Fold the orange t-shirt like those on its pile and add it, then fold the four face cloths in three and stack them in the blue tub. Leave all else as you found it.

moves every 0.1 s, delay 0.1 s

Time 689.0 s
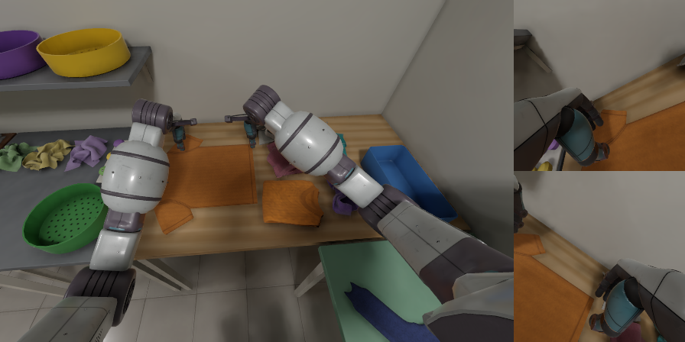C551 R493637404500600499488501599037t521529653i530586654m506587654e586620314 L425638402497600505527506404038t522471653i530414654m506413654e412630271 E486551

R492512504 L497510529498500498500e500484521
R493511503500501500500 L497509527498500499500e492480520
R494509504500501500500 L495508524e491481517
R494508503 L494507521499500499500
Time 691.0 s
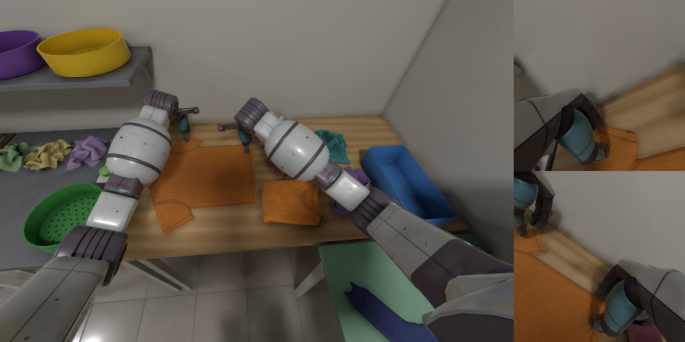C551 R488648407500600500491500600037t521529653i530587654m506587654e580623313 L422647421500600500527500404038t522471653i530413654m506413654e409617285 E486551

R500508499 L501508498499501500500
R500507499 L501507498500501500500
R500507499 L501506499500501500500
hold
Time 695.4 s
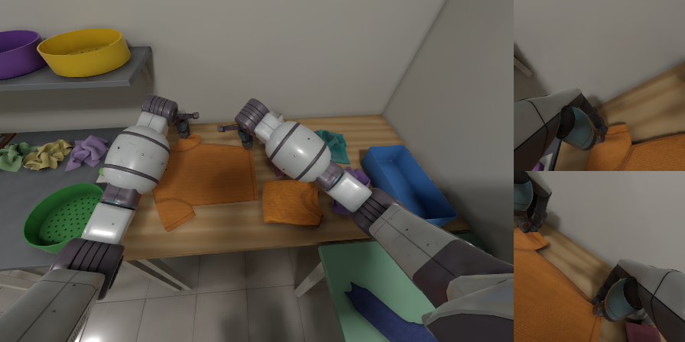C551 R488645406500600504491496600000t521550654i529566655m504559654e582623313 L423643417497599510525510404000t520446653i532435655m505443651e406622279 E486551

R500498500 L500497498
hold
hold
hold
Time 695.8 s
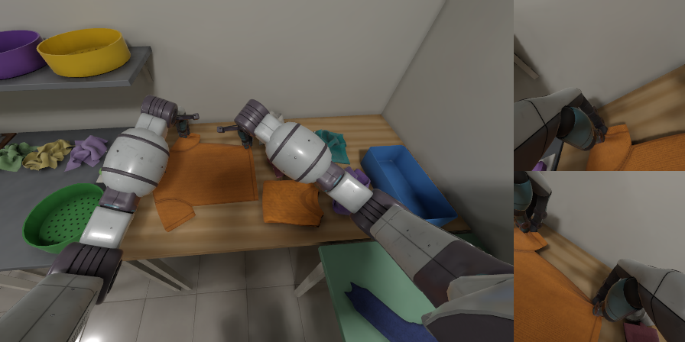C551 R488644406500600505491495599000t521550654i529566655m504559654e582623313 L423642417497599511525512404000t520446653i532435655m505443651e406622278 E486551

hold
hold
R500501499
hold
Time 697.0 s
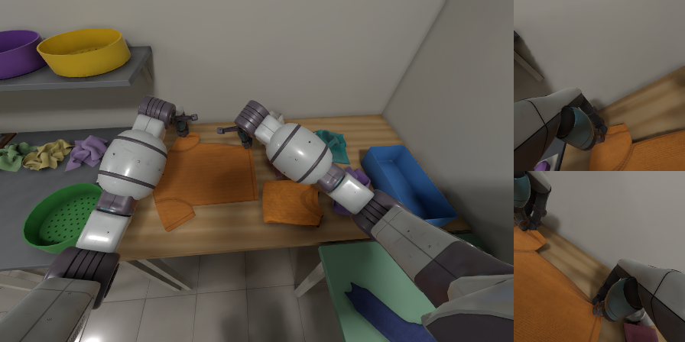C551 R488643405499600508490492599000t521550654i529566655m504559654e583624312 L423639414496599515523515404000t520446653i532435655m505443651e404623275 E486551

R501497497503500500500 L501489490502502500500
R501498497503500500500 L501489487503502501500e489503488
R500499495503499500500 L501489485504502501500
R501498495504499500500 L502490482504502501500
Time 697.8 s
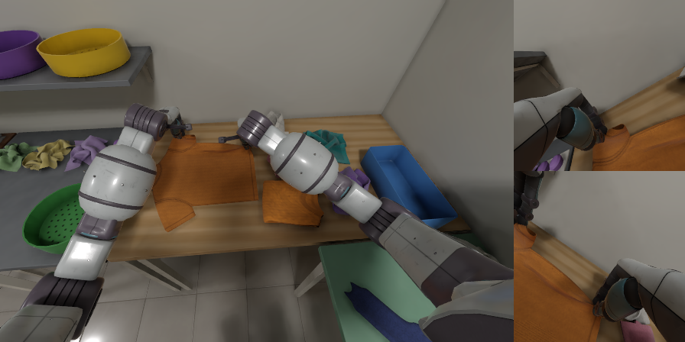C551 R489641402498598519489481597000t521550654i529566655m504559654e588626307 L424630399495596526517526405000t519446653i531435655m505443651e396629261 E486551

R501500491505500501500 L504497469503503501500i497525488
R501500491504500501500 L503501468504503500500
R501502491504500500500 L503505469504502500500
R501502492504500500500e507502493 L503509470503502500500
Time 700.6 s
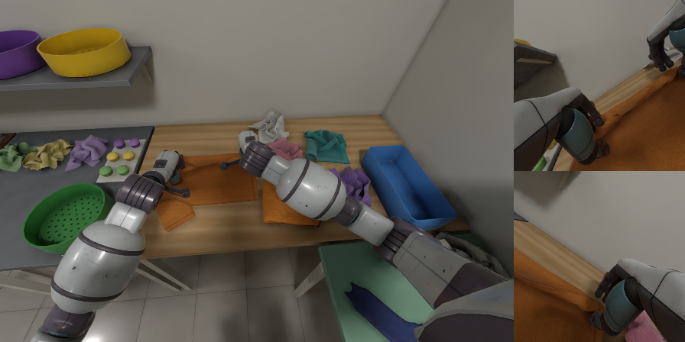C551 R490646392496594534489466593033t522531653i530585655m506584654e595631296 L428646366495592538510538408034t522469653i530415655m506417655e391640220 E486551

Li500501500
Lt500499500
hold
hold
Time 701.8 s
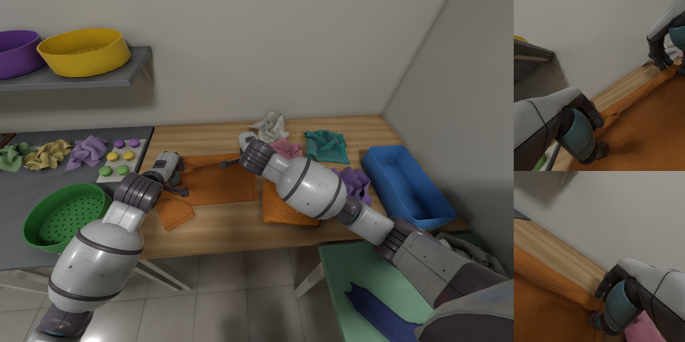C551 R490646390497596528489472595033t522531653i530584654m506584654e595631297 L429647364496594533510533406033t522468653i530416655m506416655e389639221 E486551

R501500491495500499500 L501500491495500499500
R501499488494500500500 L501499489494500499500
R502499486494500500500e502498501 L502499487493500500500
R502499484494500499500e502498501 L502499484493500500500
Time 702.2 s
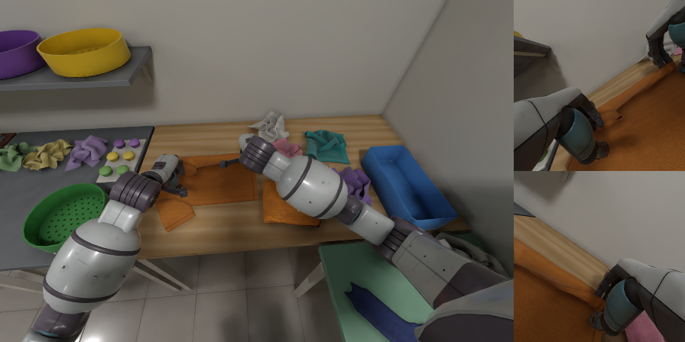C551 R491646384497598521489479597033t522531653i530584654m506584654e595631297 L429647359497597525511525404033t522468653i530416655m506416655e388638221 E486551

R502499482494500499500e501499500 L502499482493500499500
R501499480493500499500 L502498481492500499500
R502497480493500499500 L501497481492500499500
R502494481494500499500 L502494482493500499500
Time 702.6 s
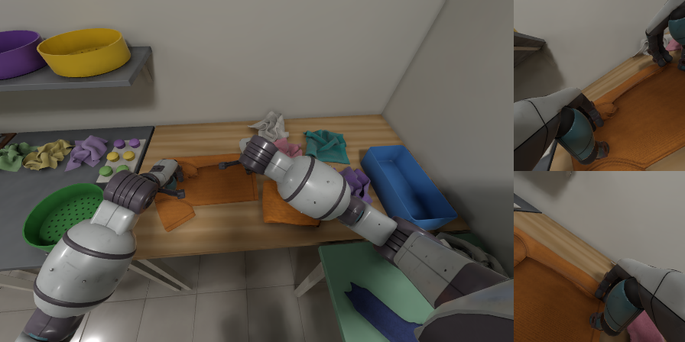C551 R492645376498599512489488599033t522531653i530584654m506584654e596631296 L430646350498599515511515402033t522468653i530416655m506416655e386637221 E486551

R502492482494500499500 L502493483493500499500
R502490483495500499500 L502490485493500499500
R502489484495500499500 L501490486494500499500
R502489486496500499500 L501490487495500500500
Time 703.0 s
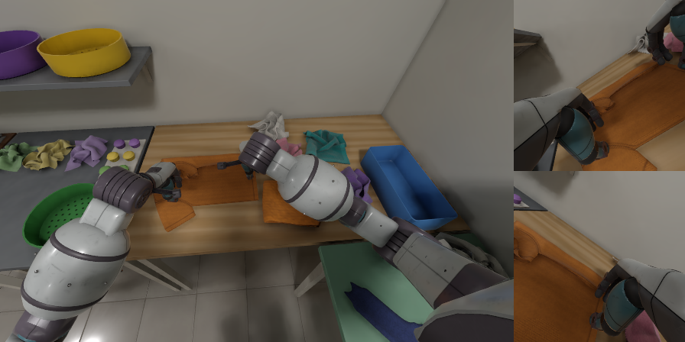C551 R493642368499600505489495599033t522531653i530584654m506584654e595631296 L431642343500600506511506401033t522468653i530416655m506416655e384635221 E486551

R501490487496500500500 L502491488495500500500
R501491488497500500500 L501491490496500500500
R501493491 L501493493497500500500
R501497496499500499500e500497504
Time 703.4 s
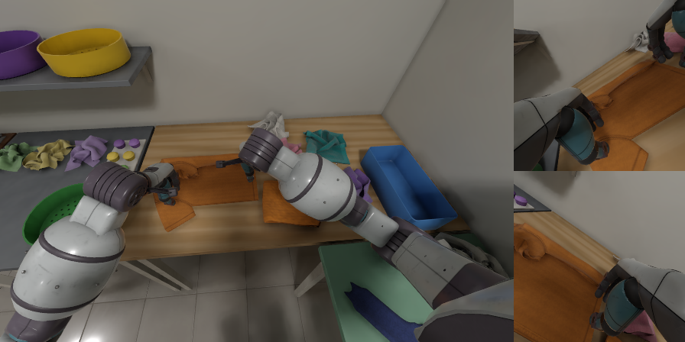C551 R493638363499600501489499599033t522531653i530584654m506584654e594631297 L431639339500600501511501401033t522468653i530416655m506416655e382634223 E486551

hold
R500500501
hold
hold
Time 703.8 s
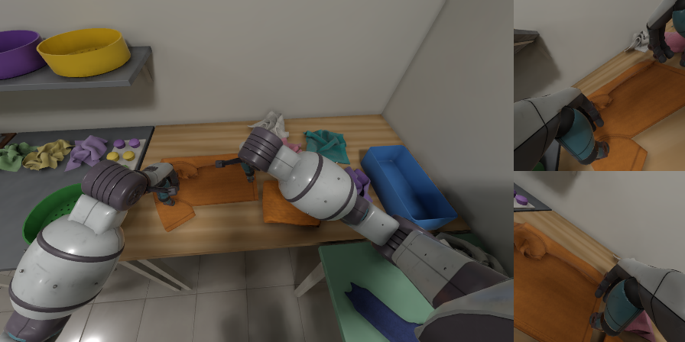C551 R493638363500600500488500599033t522531653i530584654m506584654e595631297 L431639338499600500511500401033t522468653i530416655m506416655e383634223 E486551

R500500499 L499499506498501500500
R500501499 L497498512497503500500
R500501499 L496498516497504500500
R500501498 L496499516497504500500
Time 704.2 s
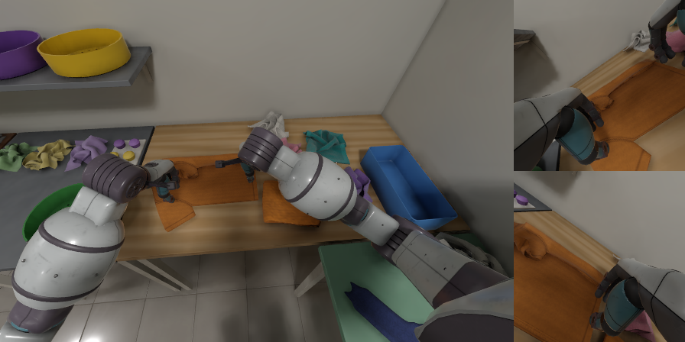C551 R493638363500600500488500599033t522531653i530584654m506584654e595631297 L430638342499600497508497400033t522468653i530416655m506416655e382633228 E486551

R500501498499500500500 L496498517496504500500
R500501498 L496498518496505500500
R500501498 L495498520496505500500
R500501497 L495499521496506500500
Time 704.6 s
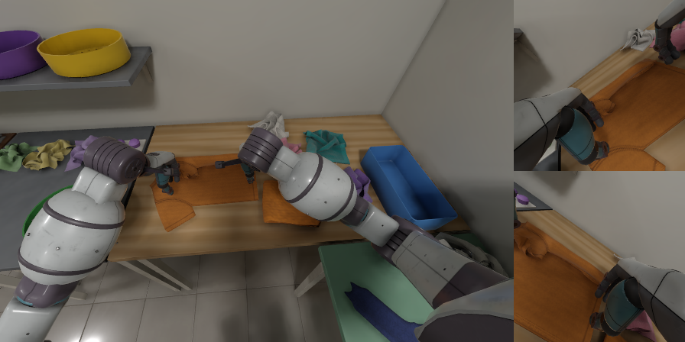C551 R493638362500600499489501599033t522531653i530584654m506584654e595631297 L429638350499600491501491400033t522468653i530416655m506416655e382630237 E486551

R500501497 L495499522495506499500
R501501498 L495499524494506500500
R501501498 L494499526494507500500
R501501497 L494500528494507500500
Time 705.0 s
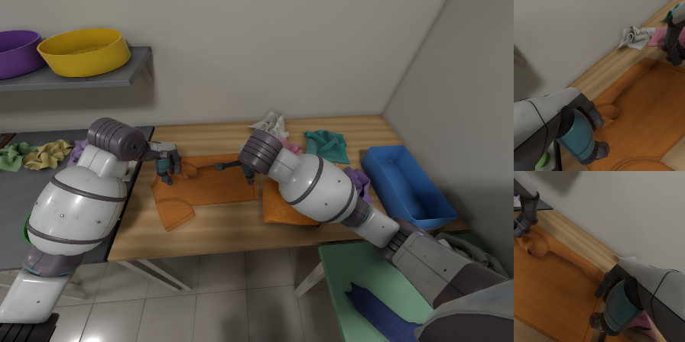C551 R494638361500600499489501599033t522531653i530584654m506584654e595631296 L426637359498598482491482402033t522468653i530416655m506416655e382625249 E486551

R500502496499500500500 L495502531496505500500
R500502496 L496505533498503500500
R500501497 L498511531
R500501497 L499515525
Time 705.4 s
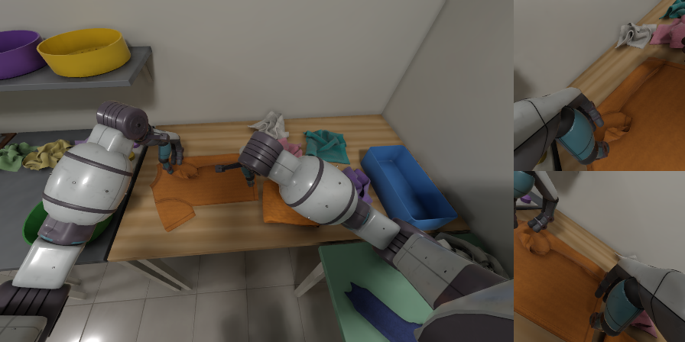C551 R494639359500600499489501599033t522531653i530584654m506584654e595632295 L425640373497597478486477404033t522468653i530416655m506416655e386621261 E486551

R501501496 L499518512
R501502495499500500500 L498517499
R500501495 L498512489
R500501495 L498505483
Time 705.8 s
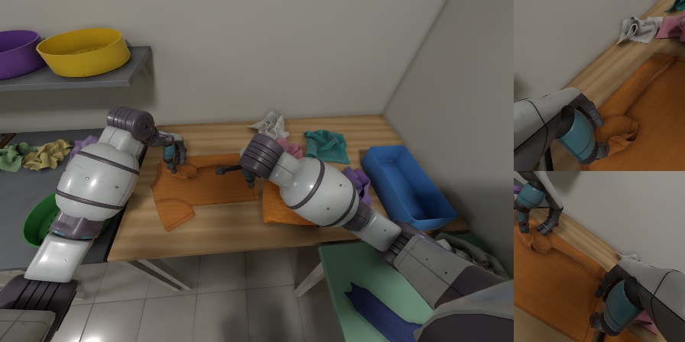C551 R494640357500600498489502599033t522531653i530584654m506584654e596632295 L424646374497598478486478404033t522468653i530416655m506416655e387623260 E486551

R500502495 L498501478
R500502495499500500500 L498500474e487502478
R500502496 L498500473
R500501496 L498500474
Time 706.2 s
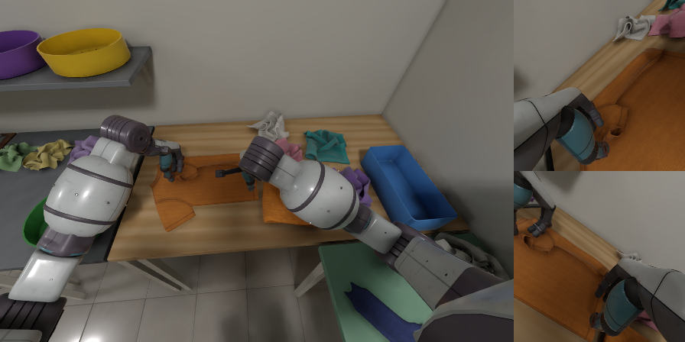C551 R494641355500600497489503599033t522531653i530584654m506584654e596633294 L423646364497598479486479403033t522468653i530416655m506416655e382625251 E486551

R501502496 L499502475
R501501496 L499501476
R501502496499500500500 L499501477
R500502496 L499501478
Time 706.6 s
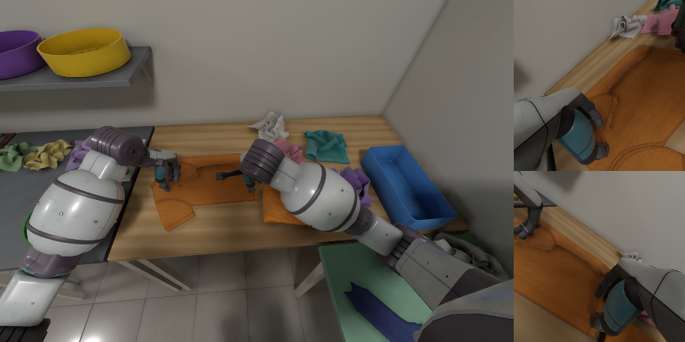C551 R494641353500600496488504599033t522531653i530584654m506584654e596633292 L423647354497598479486479403033t522468653i530416655m506416655e379626242 E486551

R500501497 L501500479500500500500
R500501497 L503499480502499500500
R500501497 L505498482503498500500
R500501497 L506497483504497499500
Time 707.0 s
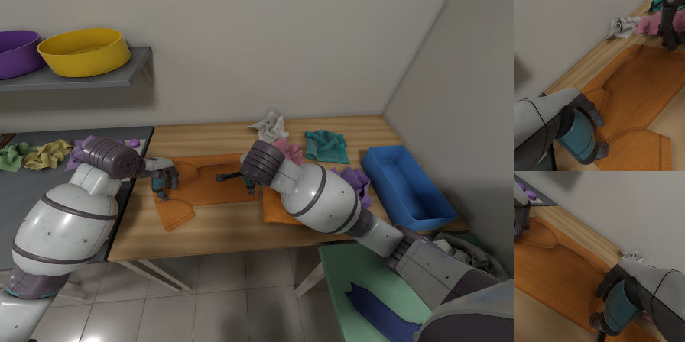C551 R494642352500600496489504599033t522531653i530584654m506584654e597634292 L424647345497598482487481403033t522468653i530416655m506416655e377627233 E486551

R500501497 L507496484505497499500
R500501497499500500500 L507495485505497499500
R501501498 L507495487504498500500
R501501498 L507495488503498500500
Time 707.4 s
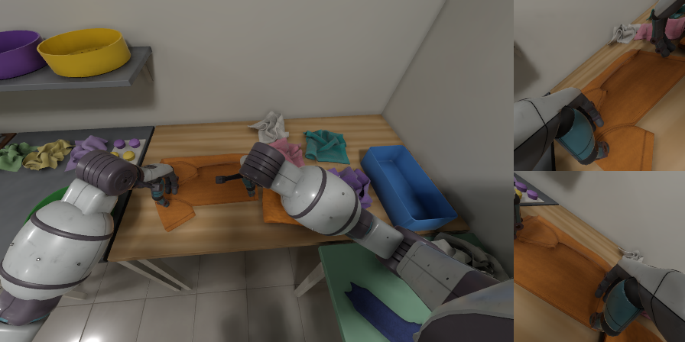C551 R494642351500600495488505599033t522531653i530584654m506584654e597634291 L427644339499599489491489401033t522468653i530416655m506416655e377629226 E486551

L507495489503498500500
R500501498 L507495489503498499500
L507494490503498499500
L507495491503498500500
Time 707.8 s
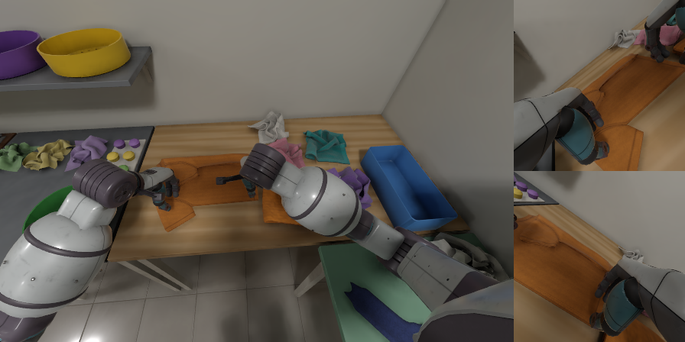C551 R495643350500600495488505599033t522531653i530584654m506584654e597634291 L430642335500600493494493400033t522468653i530416655m506416655e377630221 E486551

R500500499 L504497494
L502499498
hold
hold
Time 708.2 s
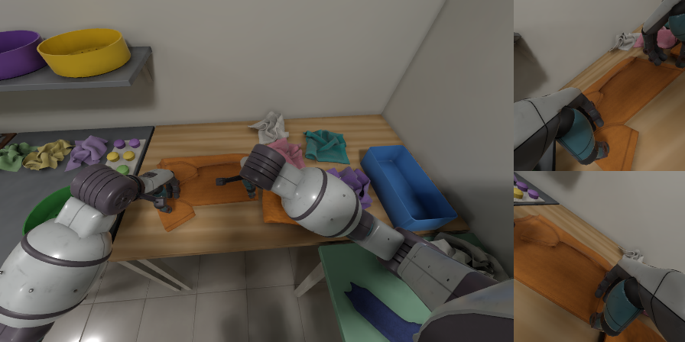C551 R495643350500600495489505599033t522531653i530584654m506584654e597634290 L431641333499600495495495400033t522468653i530416655m506416655e377630219 E486551

R500501501 L500500497500499500500
R499503501 L500501493500498500500
R499504501 L500502490500496500500
R499505501 L500503488500495500500
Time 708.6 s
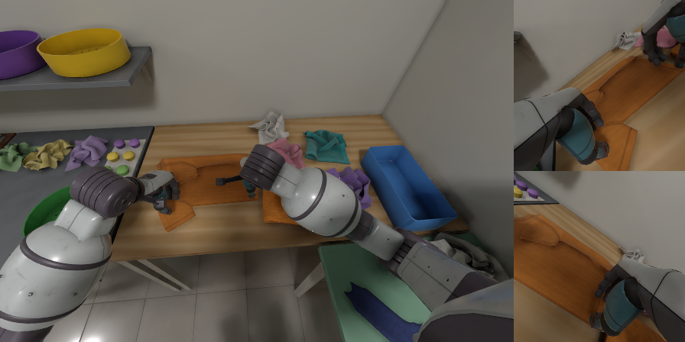C551 R494644350500600495489505599033t522531653i530584654m506584654e597635290 L431642331500600495498495400033t522468653i530416655m506416655e377631217 E486551

R500506502 L501505488500495500500
R500507501e502499501 L501508488500494500500
R500507501e502499500 L501510490500493500500
R500507501e501500498 L501511491500494500500
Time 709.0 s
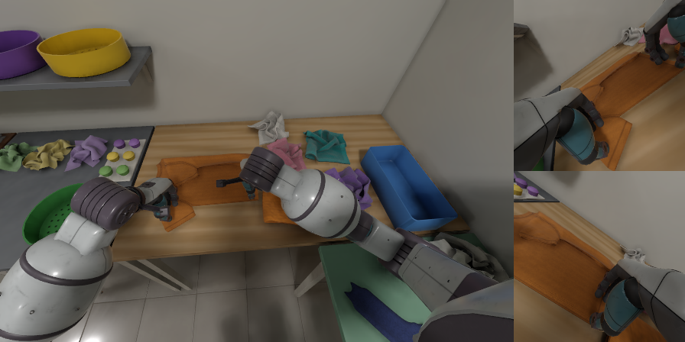C551 R494646351500600495489505599033t522531653i530584654m506584654e598634290 L431644326500600495507495400033t522468653i530416655m506416655e379633211 E486551

R500507500e501501497 L501511494
R500507499e501501498 L501512496500498500500
R500505500e500500498 L500511498
R500504500 L500509499
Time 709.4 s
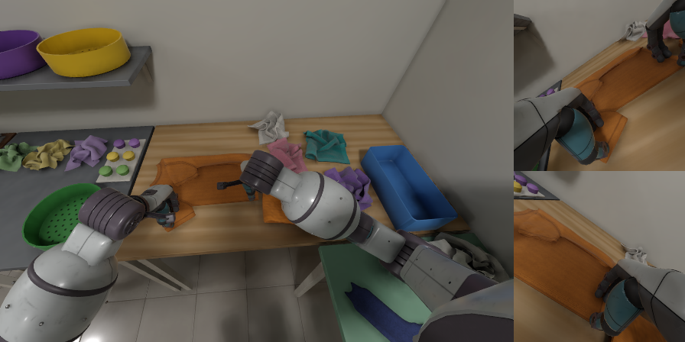C551 R494648351500600495489505599032t522531653i530584654m506584654e598635289 L432649324501600495511495401033t522468653i530416655m506416655e381634208 E486551

hold
L500505499
R500504500499500499500
hold
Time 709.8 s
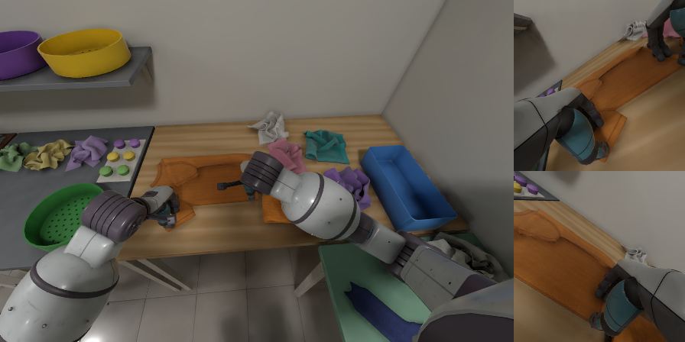C551 R494649351500600496489504599032t522531653i530584654m506584654e598635289 L432649325501600497511496401032t522468653i530416654m506416654e381634207 E486551

Ri500501501 Lm500499500
Rt500503500i500500501m500499501 Lt500498500i500501500m500501500
R500503500500500500500t500506500i500496500m500496500 L500504501499500500500t500495500i500504500m500505500
R500504501501500500500i500495500m500495500 L499504502500500500500
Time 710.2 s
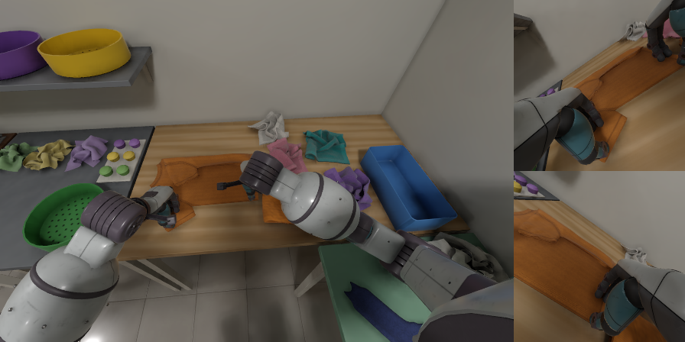C551 R494649352500600496489503599028t522534653i530583655m506582655e598635289 L432649325501600497511497401030t522467653i530416654m506417654e381634207 E486551

R499504502t500505500i500495500m500495500 L499503502t499495500i500504500m500505500
R499503502500500500500t500504500i500495500m500495500 L500503502500500501500t499496500i500504500m500505500
R500503502t500504500i500495500m500495500 L500503502t500496500i500504500m500505500
R500503502t500504500i500495500m500495500 L499503502t500495500i500504500m500505500
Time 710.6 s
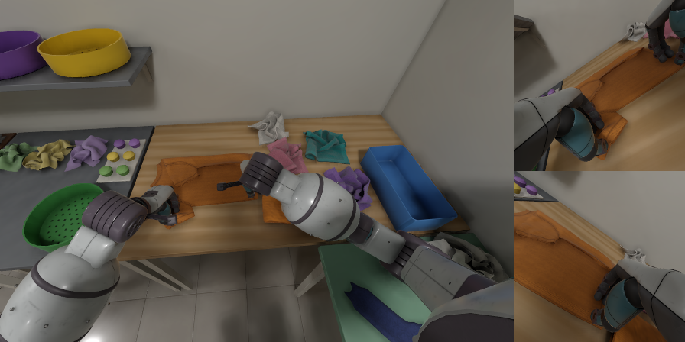C551 R494649353500600498489502599016t522539653i530576655m506576654e599635289 L432649326500600498511498401019t521462653i530422654m506424654e381635207 E486551

R500503502t500504500i500495500m500495500 L499503503t500495500i500504500m500505500
R499503502t499504500i500495500m500495500 L499503503t500495500i500504500m500505500
R499503503t499505500i500495500m500495500 L499503503t500495500i500504501m500505500
Rt500505500i500495500m500495500 L499503503t500494500i500504501m500505500
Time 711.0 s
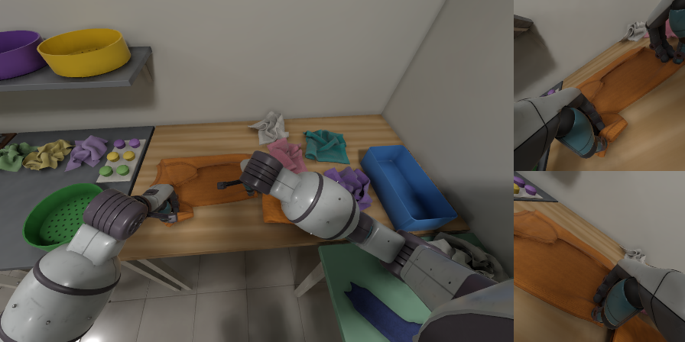C551 R494649354500600498489502599005t521544653i530570655m506570654e598635289 L431649327500600498511498401009t521457654i530427655m506429655e381635209 E486551

R500503502t500505500i500495500m500495500 L499503503t500494500i500505500m500505500
R500503502t500505500i500495500m500495500 L500503503t500494500i500506500m500505500
R499503502t500506500i500495500m500495500 Lt500494500i500506500m500506500
Rt500507499i500494499m500495500 Lt501493500i500506500m500506500
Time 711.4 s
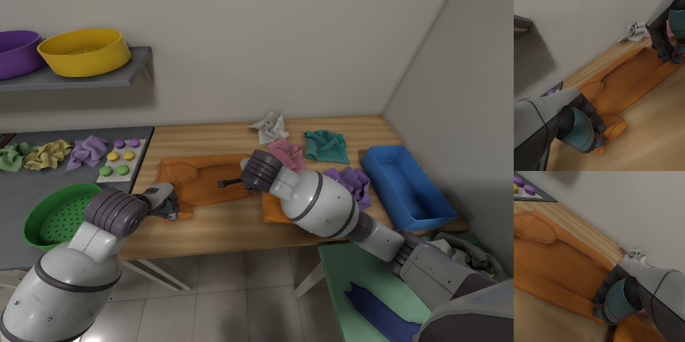C551 R494649355500600498489502599000t521546654i530565655m506564655e598635290 L431649328500600498511498401000t521452654i530433655m506435655e382635210 E486551

Rt501511497i500494498m500497499 Lt501496499i500507499m500505499
R500503500t502525491i499484494m501493497 Lt502482494i500511496m500506497
Rt504537484i499476489m501490494 Lt504468487i499520491m501511494
Rt505539482i498474488m501489494 Lt505458481i498526487m501514492
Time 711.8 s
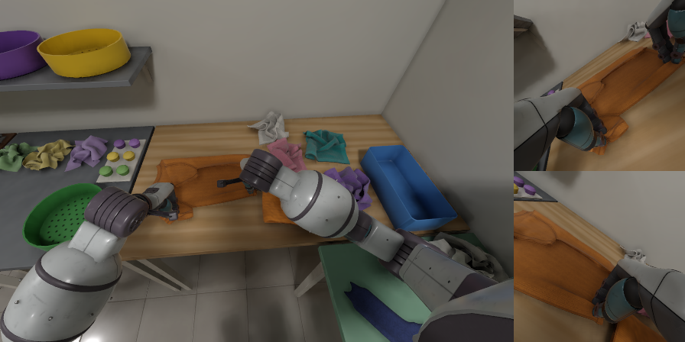C551 R494649354500600498489502599000t520548654i529564655m506561654e598635290 L431649328500600498511498401000t520452655i531436655m506437655e382635210 E486551

Li497524488
hold
L499503501m504512494
R500502501 L499502501
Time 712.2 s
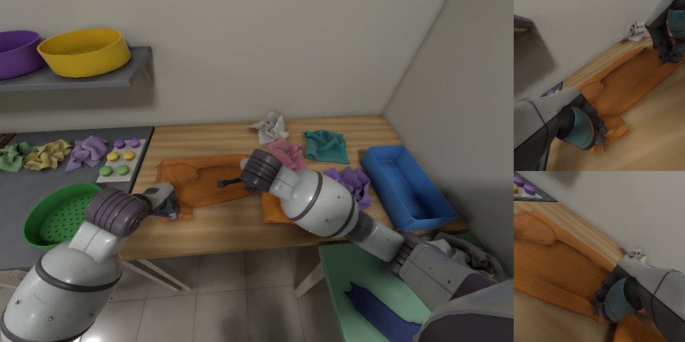C551 R494649355500600498489502599000t520550654i531564655m505561654e598635290 L431649328500600498511498401000t520450654i531436655m503438655e382635210 E486551

R500501501 L499500501
R500498501499500499500 L499496502499500500500m502513493
R499495501 L499492503
R499493502499500500500 L500489504499500499500
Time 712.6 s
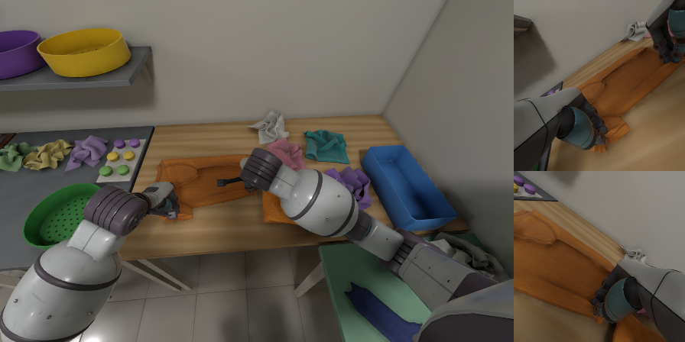C551 R494648355501600497489503599000t520550654i531564655m505561654e597634290 L431647328500600497511497401000t520449654i532435655m504438655e381634211 E486551

R500493502 L500489502
R501493501499500500500 L500489502499500500500
R500494501 L500491502
R500496501499500500500 L500494501499500500500
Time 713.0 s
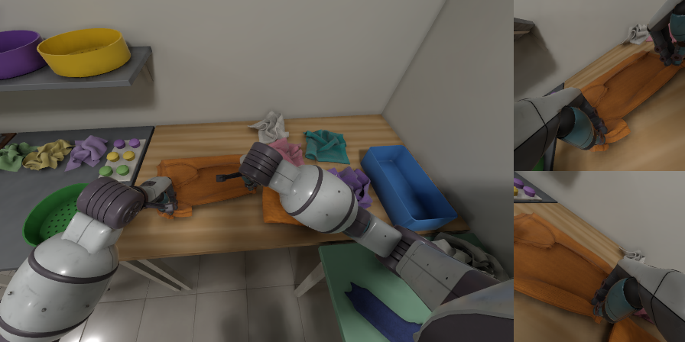C551 R494645355500600496488504599000t520550654i531564655m505561654e596634292 L431643329500600496511496401000t520449654i532435655m503438655e381634215 E486551

hold
hold
hold
hold
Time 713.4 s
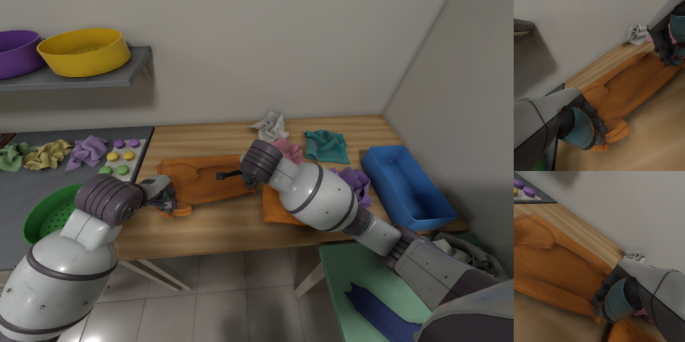C551 R494644355500600495489505599000t520550654i531564655m505561654e596634292 L431642329501600495511495401000t520449654i532435655m503438655e381634215 E486551

R500500500 L500497503
R500499501499500500500 L500493505499500500500
R500498502 L500490506
R500498502499500500500 L500490507498500500500
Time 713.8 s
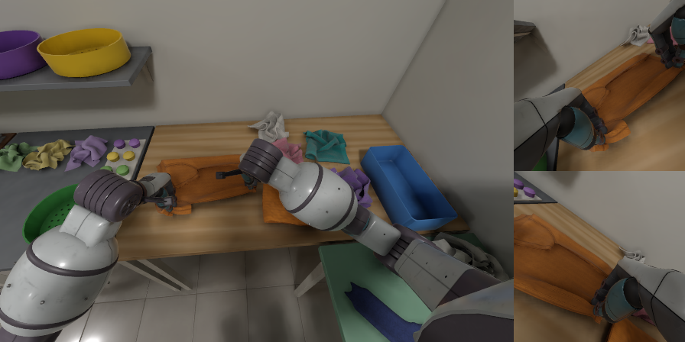C551 R494644356500600494489506599000t520550654i531564655m505561654e595634293 L431640330501600494511494401000t520449654i532435655m503438655e381634219 E486551

R500499501498500499500 L500490509
R500498502 L499489510498500500500
R500498503498500500500 L499489512
R500498503 L499488514498500499500
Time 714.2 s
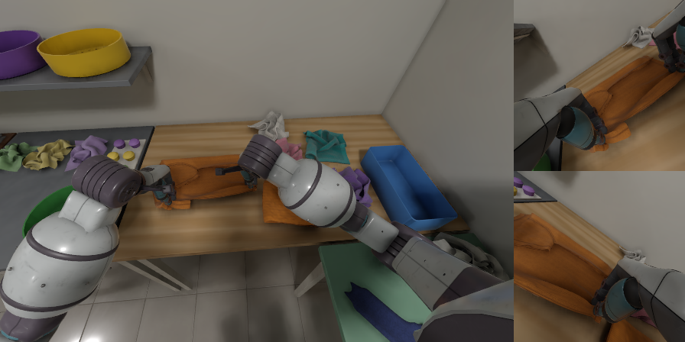C551 R494643356501600492489508599000t520550654i531564655m505561654e594633294 L431635335501600492511492401000t520449654i532435655m503438655e382633227 E486551

R500498503498500500500 L499489517
R500498504498500500500 L498490520498500500500
R499498506497500500500 L498491523497500500500
R499498507497500500500 L497491527497500500500
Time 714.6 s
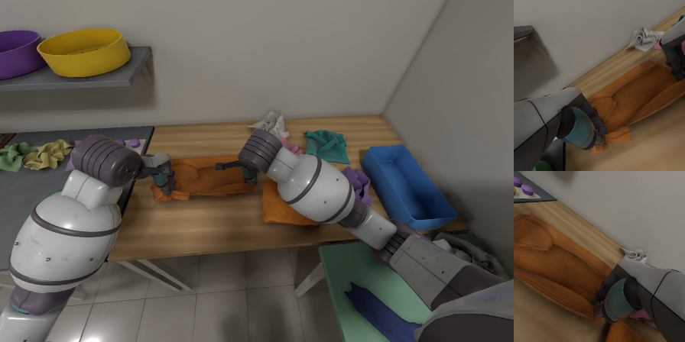C551 R494642358501599489489511599000t520550654i531564655m505561654e593633296 L430631343501599488511488401000t520449654i532435655m503438655e383631238 E486551

R499499507497500499500 L496493530498500500500
R499500507497500499500e497496508 L497496531498500500500
R499500507497500500500 L497500531498500500500
R500501507498500500500 L496503531498500500500
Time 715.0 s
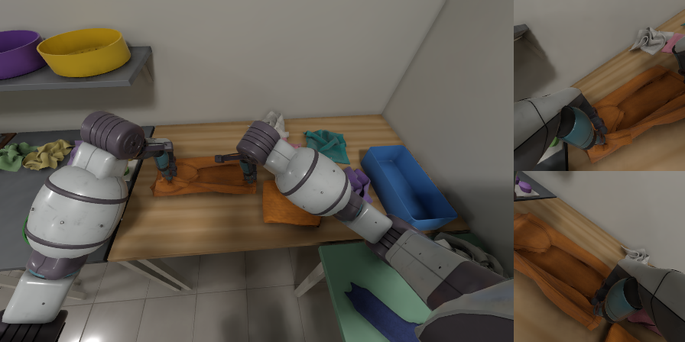C551 R493642361502599484489516598000t520550654i531564655m505561654e591631299 L429629355501599484511484402000t520449654i532435655m503438655e386628250 E486551

R500502507498500500500 L496508530498500499500
R500503507497500500500 L496511529498500500500
R499503506 L497512526498500500500
R499503506499501500500 L498512522
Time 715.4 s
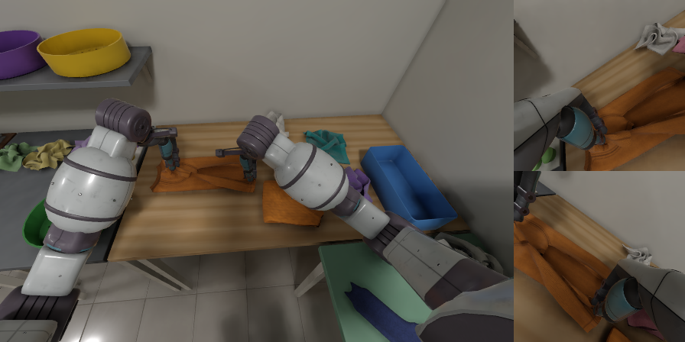C551 R493643363502598481489519597000t520550654i531564655m505561654e590631300 L427633367502598480511480403000t520449654i532435655m503438655e389625259 E486551

R500503505 L498512518
R500503504500500500500 L498512515
R499503503 L498511513
R499503503 L499512511
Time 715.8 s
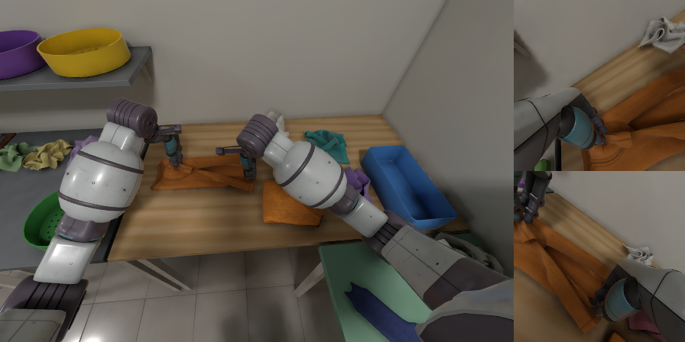C551 R493644365502598480489520597000t520550654i531564655m505561654e589631301 L426638374502598480511480403000t520449654i532435655m503438655e392625262 E486551

R500503503 L499512510
R500503503 L499511508
R500503503 L499509507
R500502502 L500508505
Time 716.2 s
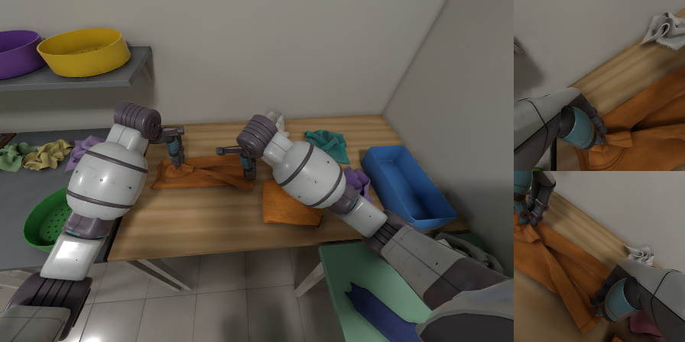C551 R493645367502598480489520597000t520550654i531564655m505561654e589631301 L426643378502598480511480403000t520449654i532435655m503438655e393625263 E486551

R500501501 L500505503
hold
hold
hold
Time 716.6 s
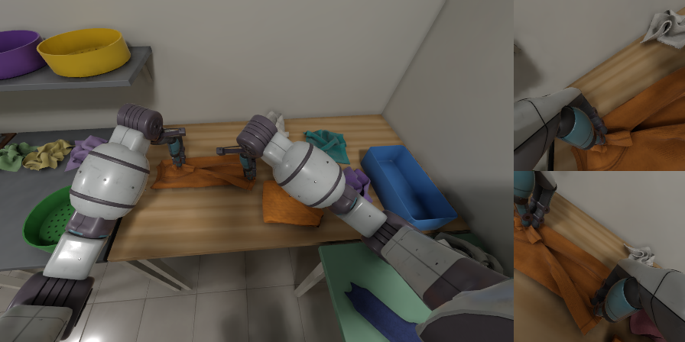C551 R493646367502598480489520597000t520550654i531564655m505561654e589631301 L426644379502598480511480403000t520449654i532435655m503438655e393625263 E486551

hold
Rt505534485i497478489m502492495
Rt503517492i498493496m501502498
Rt502495498i499509499m501514500
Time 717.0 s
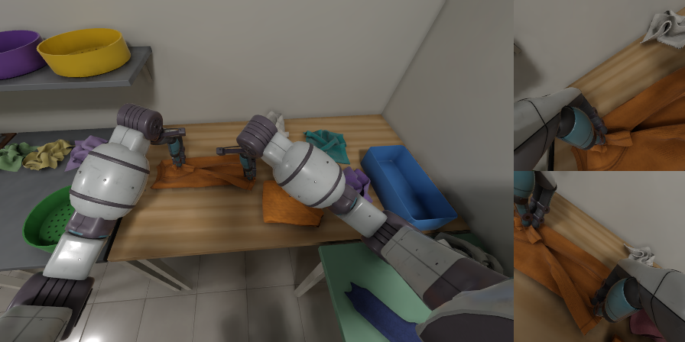C551 R493646367502598480489520597000t520551653i531565655m505562654e589631301 L426644379502598480511480403000t520449654i532435655m503438655e393625263 E486551

Rt501485500i499516501m501518501
Rt502483501i499516499m501516501
Ri499510500m500508501
Rt500496500i500502499m500502500
